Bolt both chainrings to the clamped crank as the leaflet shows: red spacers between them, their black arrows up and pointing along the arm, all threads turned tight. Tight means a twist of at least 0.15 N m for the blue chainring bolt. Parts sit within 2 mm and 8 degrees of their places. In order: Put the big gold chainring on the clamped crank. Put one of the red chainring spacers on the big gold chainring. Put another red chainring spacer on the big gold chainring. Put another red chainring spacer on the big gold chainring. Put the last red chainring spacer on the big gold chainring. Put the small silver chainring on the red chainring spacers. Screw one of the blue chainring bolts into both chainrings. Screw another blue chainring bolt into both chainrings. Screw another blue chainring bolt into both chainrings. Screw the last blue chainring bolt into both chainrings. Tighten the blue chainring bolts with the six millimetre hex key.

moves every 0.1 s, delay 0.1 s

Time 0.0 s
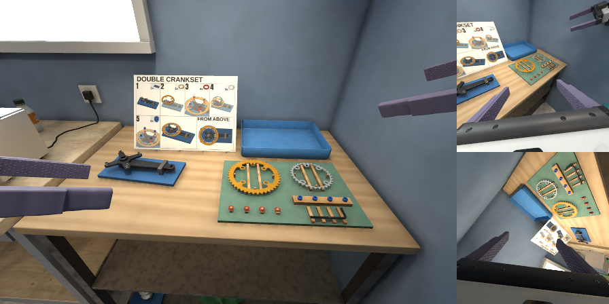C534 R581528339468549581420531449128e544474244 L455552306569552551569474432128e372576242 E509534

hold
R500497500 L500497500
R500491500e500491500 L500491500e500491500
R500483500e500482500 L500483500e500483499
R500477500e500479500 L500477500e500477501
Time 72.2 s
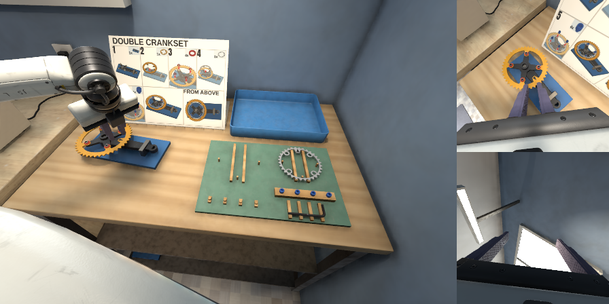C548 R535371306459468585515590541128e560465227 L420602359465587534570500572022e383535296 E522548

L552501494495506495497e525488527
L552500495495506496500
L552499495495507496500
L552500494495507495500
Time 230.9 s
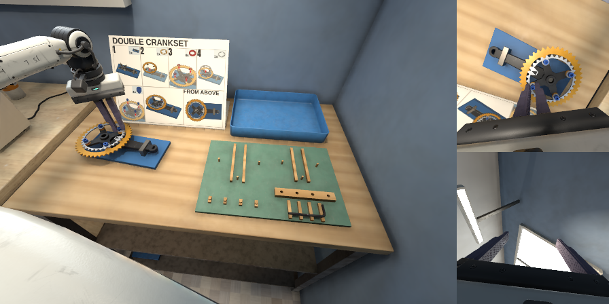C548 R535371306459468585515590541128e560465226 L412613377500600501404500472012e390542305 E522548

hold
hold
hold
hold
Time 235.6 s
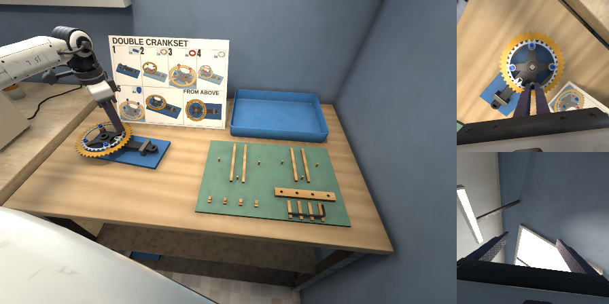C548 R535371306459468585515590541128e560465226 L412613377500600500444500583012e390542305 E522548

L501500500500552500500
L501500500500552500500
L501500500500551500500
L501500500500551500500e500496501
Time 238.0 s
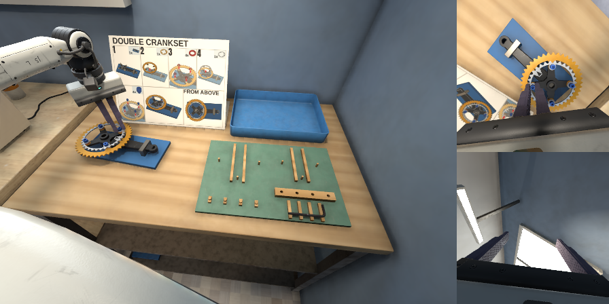C548 R535371306459468585515590541128e560465226 L411613377499600500416500445012e390543305 E522548

L503500499499548500510e501497501
L502500499499529500508
L502500499499510500500
hold
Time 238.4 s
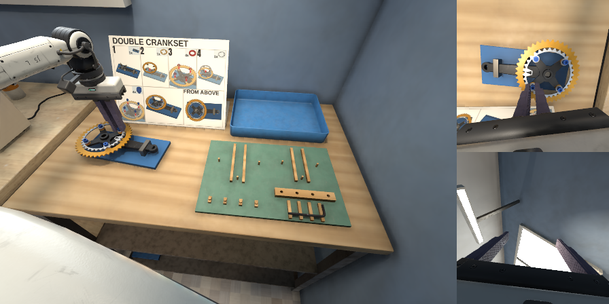C548 R535371306459468585515590541128e560465226 L412614377500600501400500498018e390542305 E522548

L500500500500495500500
L499500500500476499500
L499500500500457499500
L500500500500449500500
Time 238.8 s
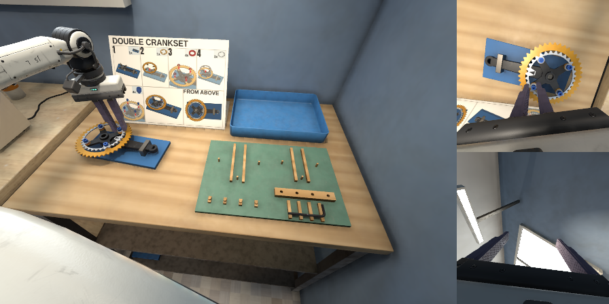C548 R535371306459468585515590541128e560465226 L412613377500600500404500474020e390542305 E522548

L500500500500448500500
L500500500500448500500
L500500500500447500500
L500500500500447500500
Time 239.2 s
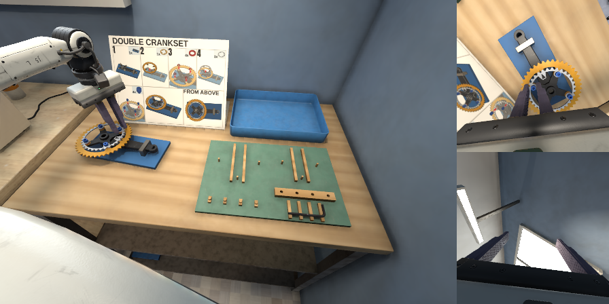C548 R535371306459468585515590541128e560465226 L412613377500600500452500412020e390542305 E522548

L500500500500447500500
L500500500500447500500e499497500
L500500500500451500500
L500500500501470500500
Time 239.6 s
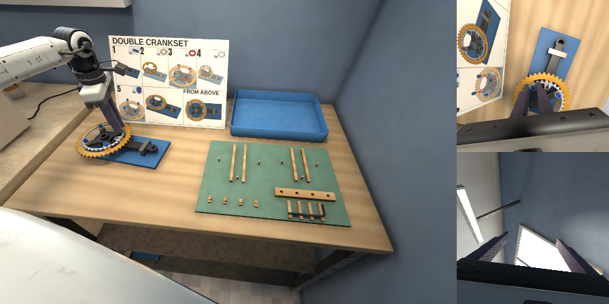C548 R535371306459468585515590541128e560465226 L412613377500600500531500405020e391542305 E522548

hold
L500500500500499499500
L500500500500500499480
hold
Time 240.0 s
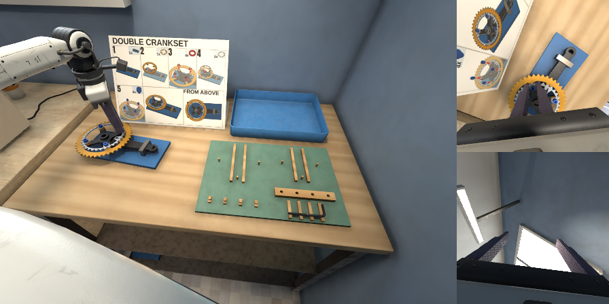C548 R535371306459468585515590541128e560465226 L412613377500600500547500412020e390542305 E522548

hold
hold
hold
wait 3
L500500499500523501500
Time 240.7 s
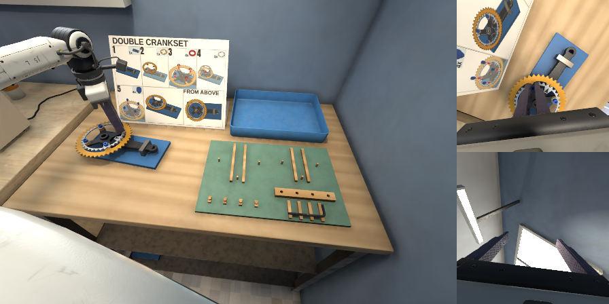C548 R535371306459468585515590541128e560465226 L412614377500600501547500411012e390542305 E522548

L500500499500545501500
L500500500499552500500
L500500500499552500500
L500500500500552500500
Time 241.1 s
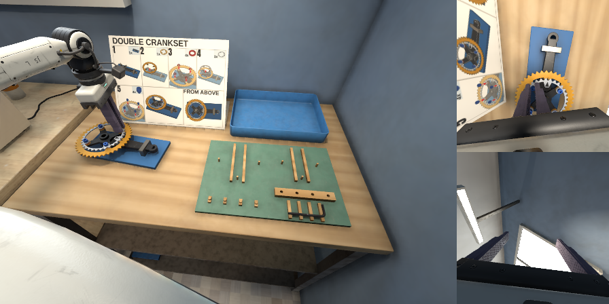C548 R535371306459468585515590541128e560465226 L412614377500600500494500400012e390542305 E522548

L500500501500553500500
L500500501500553500500
L501500501500553500500e500497500
L501500501501553500500
